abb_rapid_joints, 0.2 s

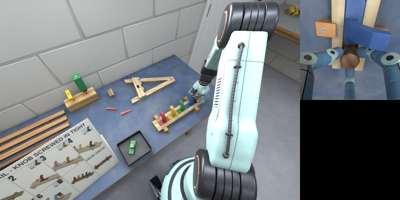R joints 45 41 106 9 28 -32, 318 -351 55, -1 -1 -100, 94 -35 -1, 27, tips 0 -21 146, 18 11 146, -19 11 146. Torso joints 280. Base. Camera 34 173 760, 49 -30 -82, -51 -86 0
MoveAbsJ [44.7,41.1,106.2,9.2,27.6,-32.0], vmax, fine, tool0;
g_MoveTo 26.8;
Set_thumb [0.0,-20.9,146.1];
Set_index [18.2,10.5,146.3];
Set_middle [-19.3,10.9,146.1];
Set_torso [280.0];
Set_base [0.0,0.0,0.0];

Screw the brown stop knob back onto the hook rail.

MoveAbsJ [44.6,41.5,106.2,8.9,27.1,-32.4], vmax, fine, tool0;
g_MoveTo 11.7;
Set_thumb [0.0,-8.8,141.2];
Set_index [2.3,1.4,138.3];
Set_middle [-3.2,1.6,138.2];
Set_base [-0.2,-0.1,0.0];
